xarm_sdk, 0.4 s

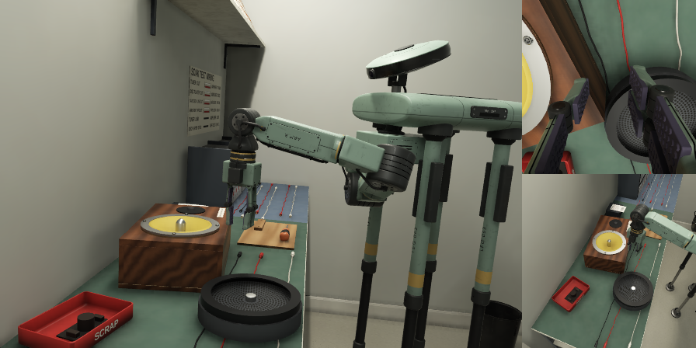R 655 170 175, 0 -1 -100, -81 59 0, 40. Base. Camera 876 1234 462, -24 -96 -15, -97 24 7
arm.set_servo_cartesian([655.2, 170.2, 174.9, -179.8, -0.3, -126.2])
arm.set_gripper_position(283)
base.move(0.0, 0.0, 0.0)

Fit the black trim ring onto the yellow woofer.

arm.set_servo_cartesian([719.5, 265.8, 172.9, -179.8, 0.1, -130.0])
base.move(0.0, 0.1, 0.0)
